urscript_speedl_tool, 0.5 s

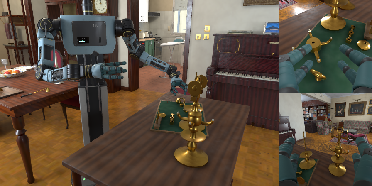R -78 191 885, 100 -6 -5, -5 0 -100, 112, tips 19 -66 131, 19 66 131, -19 66 131, -19 -66 131. L 287 445 1322, 18 53 -83, -98 0 -21, 52, tips 19 34 131, 19 -34 131, -19 -34 131, -19 34 131. Base. Camera 570, 0 32 95, 100 0 0

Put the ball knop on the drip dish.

speedl(in_tool([0.000, 0.000, 0.000, 0.00, 0.00, 0.00]), a=5) # right
rq_move(0) # right
set_thumb([0.000, 0.000, 0.000]) # right
set_index([0.000, 0.000, 0.000]) # right
set_middle([0.000, 0.000, 0.000]) # right
set_ring([0.000, 0.000, 0.000]) # right
speedl(in_tool([-0.159, -0.030, -0.096, -0.05, -0.01, 0.02]), a=5) # left
rq_move(137) # left
set_thumb([0.000, 0.000, 0.000]) # left
set_index([0.000, 0.000, 0.000]) # left
set_middle([0.000, 0.000, 0.000]) # left
set_ring([0.000, 0.000, 0.000]) # left
set_base([0.000, 0.000, 0.000])
